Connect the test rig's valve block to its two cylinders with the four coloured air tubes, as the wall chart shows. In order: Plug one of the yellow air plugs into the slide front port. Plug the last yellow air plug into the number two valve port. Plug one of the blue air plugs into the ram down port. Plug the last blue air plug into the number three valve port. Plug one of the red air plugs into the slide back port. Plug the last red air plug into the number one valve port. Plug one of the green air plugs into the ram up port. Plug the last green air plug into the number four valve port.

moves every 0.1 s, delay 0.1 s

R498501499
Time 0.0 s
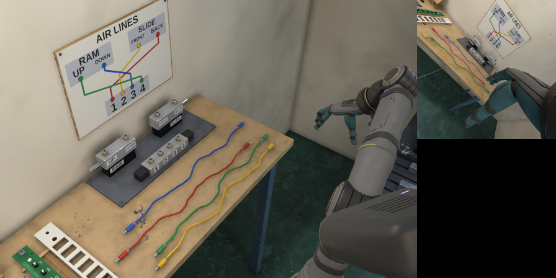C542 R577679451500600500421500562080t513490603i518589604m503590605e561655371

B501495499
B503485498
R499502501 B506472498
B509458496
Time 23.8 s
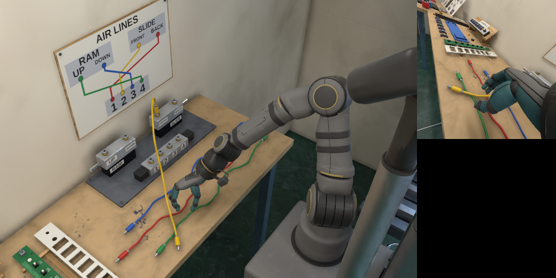C542 R478743436498597475400496492028t513519604i518560605m504560606e565648448

R482512465516485497500
R488507476510490498500
R494503488506494499500
R497501495
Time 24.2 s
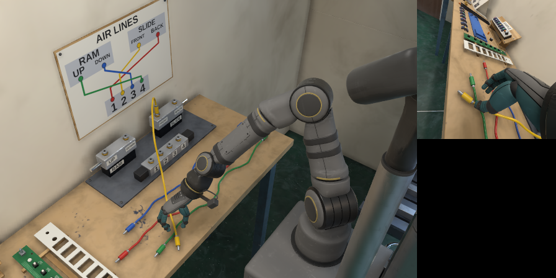C542 R474746428502599488402500480028t513519604i518560605m504560606e556646442

R499500499501499500500
hold
hold
R502505499t500501500m500499500
R504511496t500506499i500497499m500497499
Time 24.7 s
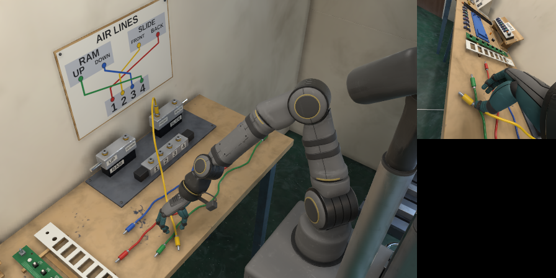C542 R474746428502599488402500479028t513519604i518560605m504560606e555646442

R505519494500501500500t500502500i500498500m500498500
R506524493t500506499i500496499m500498499
R504524495t501512497i500493499m500496499
R503520497t500499500i500500501m499500500
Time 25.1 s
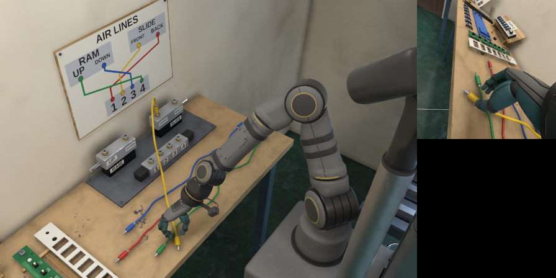C542 R476754426502599488402500480018t513525603i518555604m504557605e553650448

R501514499i500502501
R500508500m500502501
hold
R500503501
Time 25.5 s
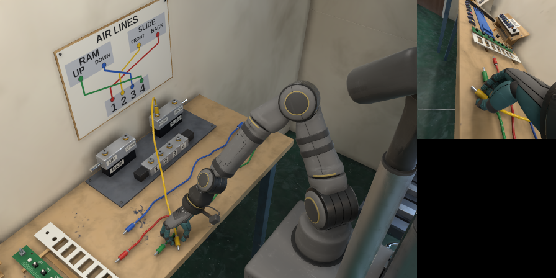C542 R476757425502599488402500480022t513522604i518557605m503556604e552653451

hold
R501503501499500499500m500503502
hold
Rm500504502
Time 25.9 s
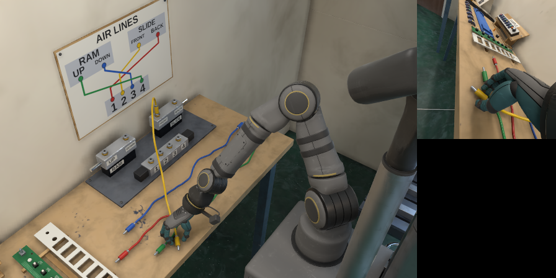C542 R476757425502599488402499480022t513521604i518557605m504556604e552653451

hold
R500502500
R500501500m499504502
R500500500t500504500i500495500m500497501
hold
Ri500495500m500496500
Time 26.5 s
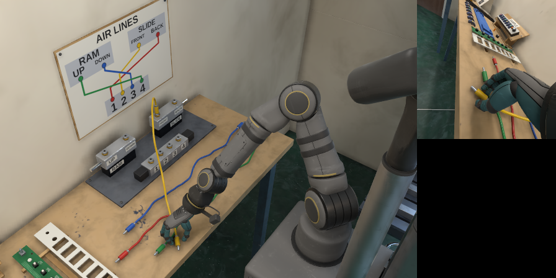C542 R476756425502599488402499480020t513523604i518555606m504556605e552652450

Rt500503500i500494500m500495500
Rt500503501i500495500m500495500
Ri500494500m500495500
Rt500502500i500497500m500494500
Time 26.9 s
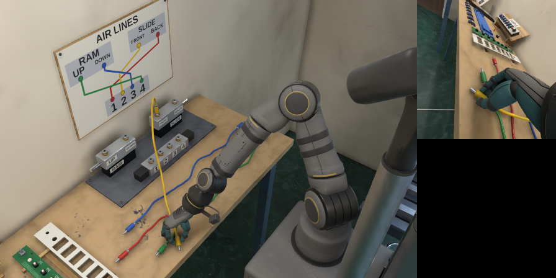C542 R476756425502599488402500480012t513526605i518549606m504552606e552652450

Rt500499500i500499500m500494500
Ri500500499m500494499
Rt500507498i499495498m500498498
Rt501515496i499490497m500497498
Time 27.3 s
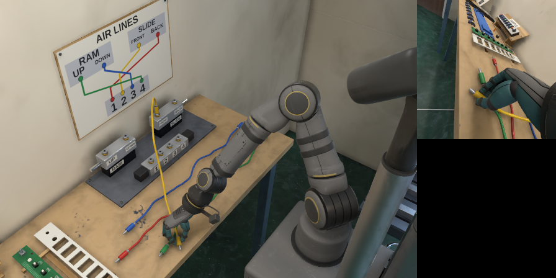C542 R476756425502599488402500480010t513524605i518548605m504548606e552652450

Rt502521493i499487495m500495497
R501499501
R501494501t501513496i499492497m500496498
R501487504502501500500t501508498i499495498m500498499
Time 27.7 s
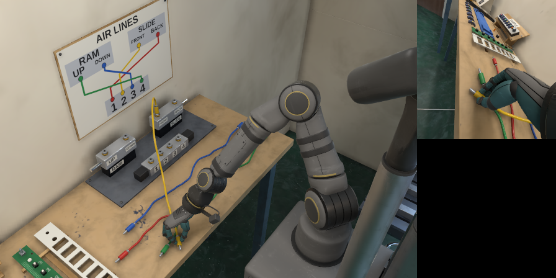C542 R476756425502599488402500480007t513527605i518546605m504548605e552652450

R500478509506501502500
R499472518513502503500
R498469527521503505500
R498470535527504506500
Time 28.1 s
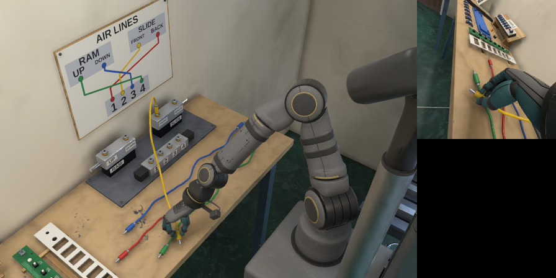C542 R476749429500600497402499482008t512527605i517546605m503549605e556645439

R498472541532505507500
R497473544534505508500
R497474546535504508500
R496477548535502509500
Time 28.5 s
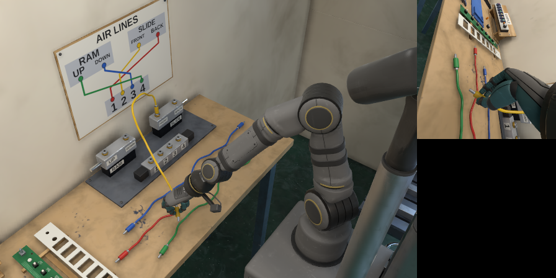C542 R475740444493594533401497486008t512527605i517546605m503549605e558640424

R495482550535499508500
R493489552534495508500
R490494553533491508500
R489498554532487508500e484515541
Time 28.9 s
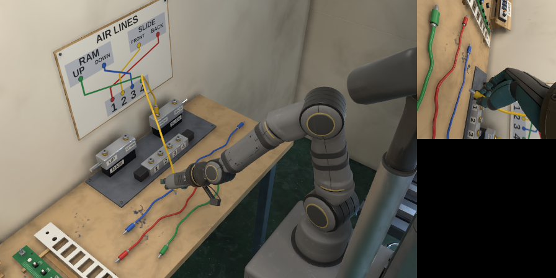C542 R472733464482570569402493481008t512527605i517546605m503548605e556641427

R487500554532485508500e484520547
R487502555531485508500
R486503556530485508500
R485505555527487507500
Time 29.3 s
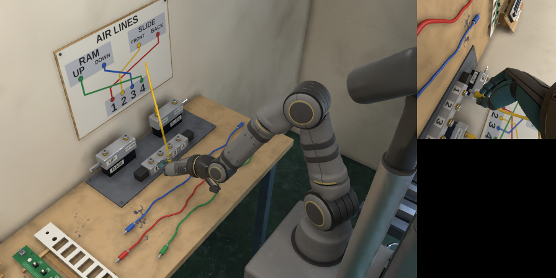C542 R467732480465542584407495464007t513527605i517546605m503548605e551648442

R483508553523489506500
R483511547517492504500
R485513538511495503500
R489512526506498502500
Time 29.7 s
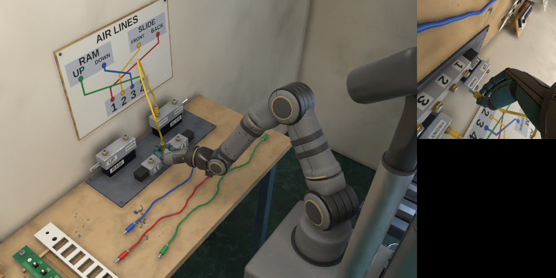C542 R461734498453518586412500452007t513527605i517546605m503548605e546659455

R493509515503499501500
R497506507
hold
hold
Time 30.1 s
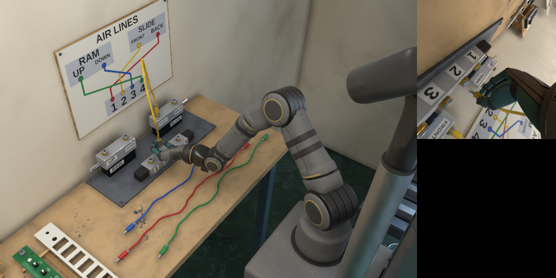C542 R459737503452514586413501451007t513527605i517546605m503548605e544663457

hold
hold
R500500498496500504500
R499501496493499508500
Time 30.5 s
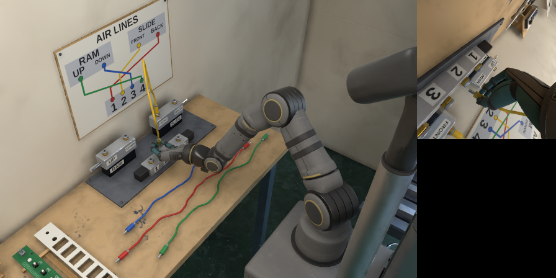C542 R459737503451514586413499451007t513527605i517546605m503548605e544663458

R499503496493499508500
R500504498
R500505500
R500505500
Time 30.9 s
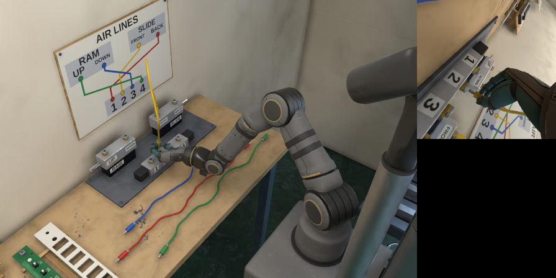C542 R458738502450516585414490451007t513527605i517546605m503548605e545665459

R500506500
R500506500
hold
R500504501t501510497m500497498
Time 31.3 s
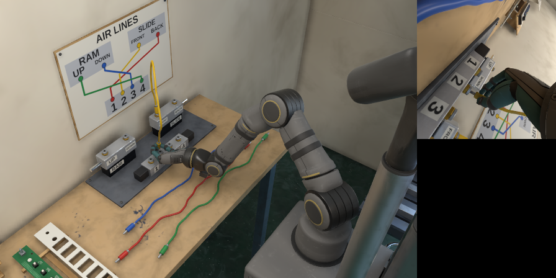C542 R458740501450516585414490450006t511527605i517545605m503549605e544666460

Ri500495499m500496499
Rt503510497
Ri500495498
Rt502508498i500496498
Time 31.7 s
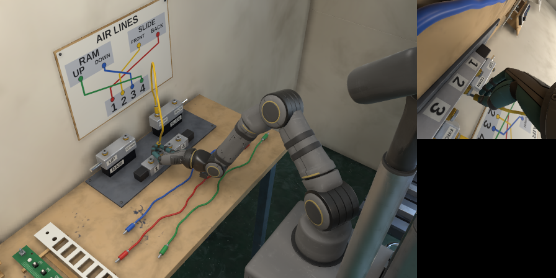C542 R458741502450516585414490451000t513534603i517542604m503546605e544667460

Rt501505498i500496498
Rt501506498i500495498m500499499
Rt501507498m500498499
Rt501507498i499494498
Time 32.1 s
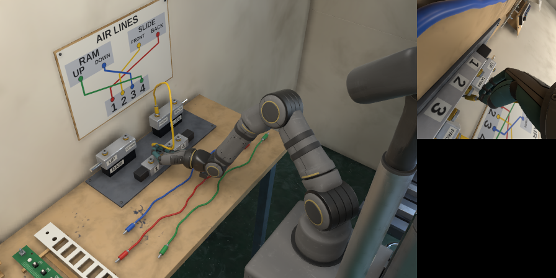C542 R458741502450516585414490451000t513536603i518542604m503544604e544667460

Rt501508497i499493497
Rt501509496i499492497m500498499
Rt502510496i499491496m500497499
hold
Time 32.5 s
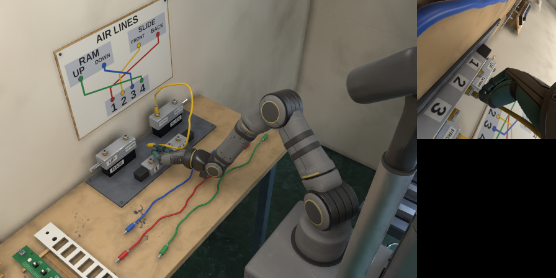C542 R458741502450516585414490451000t512536602i518542605m503544604e544667460

Rt502510496i499491496
Rt502511496i499490496
Rm501497499
Rt502512495
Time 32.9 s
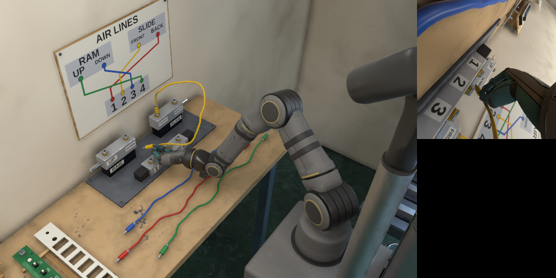C542 R458741502450516585414490451000t512536603i516542605m503543604e544667460

Ri500489495m501496498
Rt503513494i500488495
hold
Rt503514494
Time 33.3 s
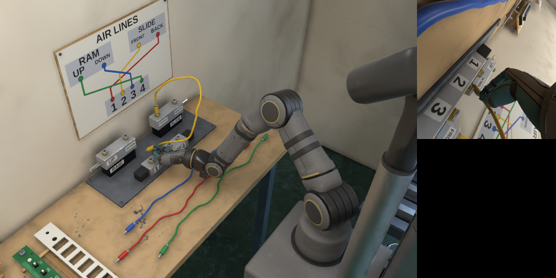C542 R458741502450516585414490451000t512536603i514542605m504543604e544667460

hold
hold
Ri502488495
hold
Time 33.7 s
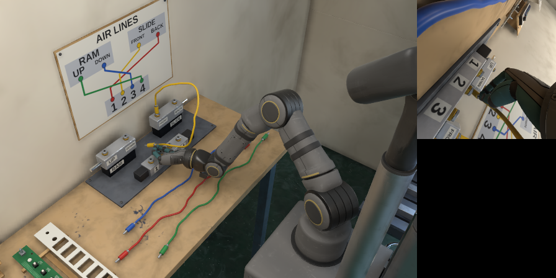C542 R458741502450516585414490451000t511536603i514542605m504542604e544667460

hold
hold
hold
hold
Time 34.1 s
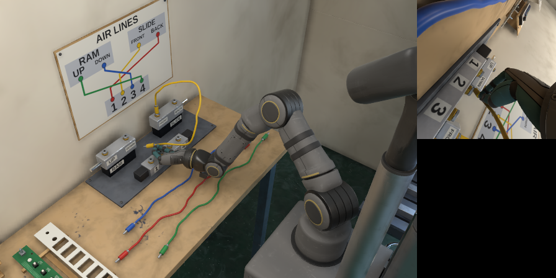C542 R458741502450516585414490451000t511536603i514542605m504542603e544667460

hold
hold
hold
hold
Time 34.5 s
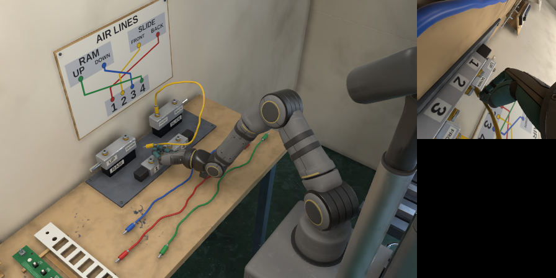C542 R458741502450516585414490451000t511536603i514542605m504542603e544667460

hold
hold
hold
hold
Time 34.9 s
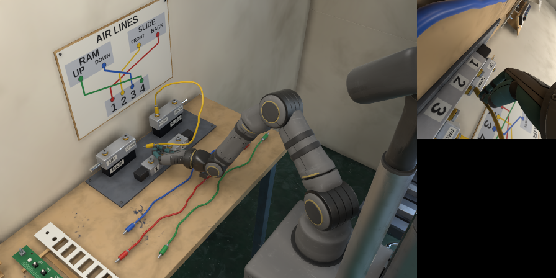C542 R458741502450516585414490451000t511536603i514542605m504542603e544667460

hold
R503499497
R506499492
R511498484
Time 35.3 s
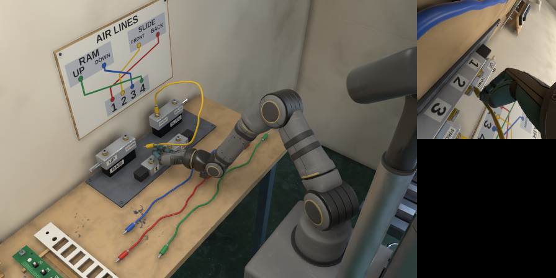C542 R459741501450516585414490451000t511536603i514542605m504542603e544666460

R516497476e507489495
R522492469t503507497i502494497m500502500
R527488466t502493501i503506500m499510502
R528484468t502484502i501517501m499517502
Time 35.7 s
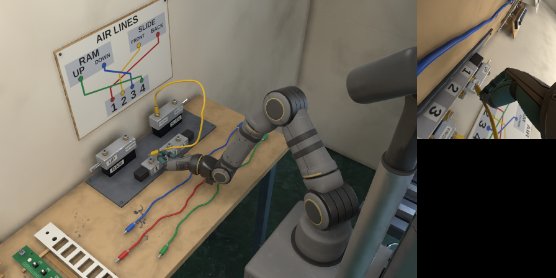C542 R466739491450516585414490451000t511535603i516543605m504544604e547661457

R526484472t501484502i501516501
R520486480t500487501i501513500m500509500
R514489487t500494500m500504500
Ri501502500
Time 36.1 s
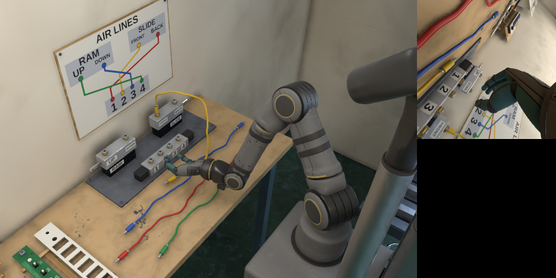C542 R473734483450516585414490450026t512520604i517559605m503559605e550654452

R503497498
hold
hold
hold
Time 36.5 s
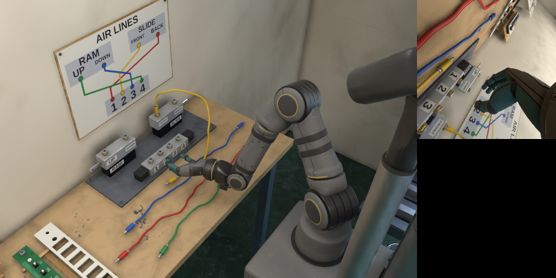C542 R474733483450516585414490451028t513519604i518560606m503560605e551653451

hold
hold
hold
hold
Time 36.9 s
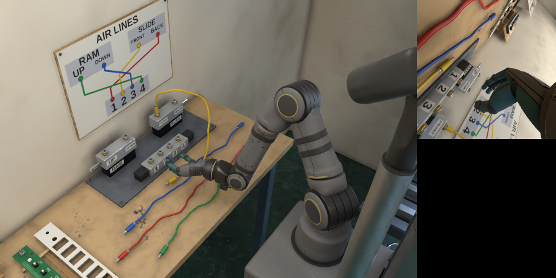C542 R474733483450516585414490451028t513519604i518560606m503560605e551653451

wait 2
R500500500497501500500
R500501501493503500500
R499502501485505499500
R498503502479507499500
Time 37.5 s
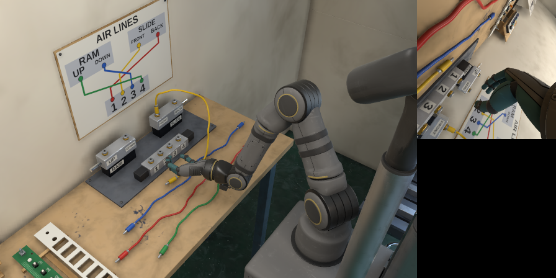C542 R474733483451520585413488453028t513519604i518560606m503560605e551652450

R497504502472509499500
R497504503469510499500
R498505503466511499500
R498506504465512499500
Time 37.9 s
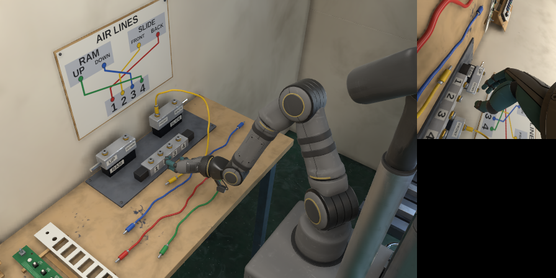C542 R473736483460547579408477467028t513519604i518560606m503560605e554649447

R498506504466513500500
R497506504467514500500
R497505504468516500500
R497505504469518500500
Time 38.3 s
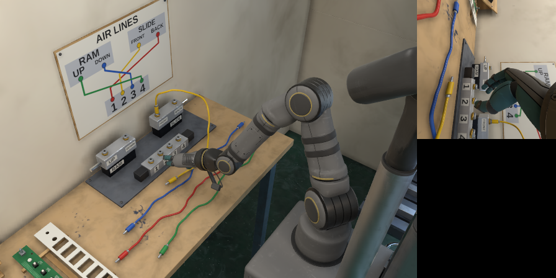C542 R473739484471575560405469493028t513519604i518560606m503560605e556648445

R497506504471521500500
R497506504472522500500
R497506504473523499500
R498506505473524499500
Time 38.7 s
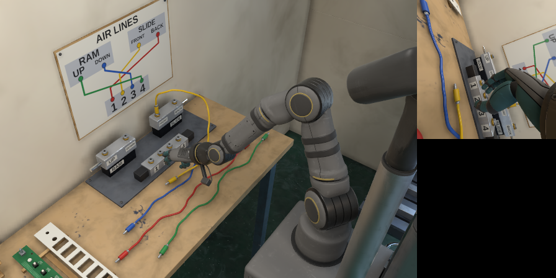C542 R472742484484593533409473531028t513519604i518560606m503560605e554647444

R498507505474524499500
R499507505474524499500
R498506504476522499500
R498504504479519500500
